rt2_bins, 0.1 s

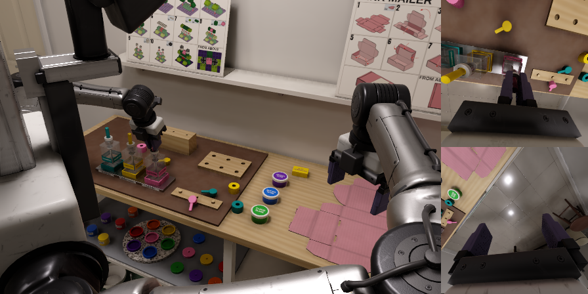R 561 -186 326, 0 0 -100, 0 -100 0, 94. L 381 440 165, 25 17 -95, 57 -82 0, 11. Base. Camera 70 -513 728, 44 74 -51, 87 -50 1

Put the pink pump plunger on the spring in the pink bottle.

0 128 128 128 128 128 128 0 128 128 130 128 128 128 255 128 128 128
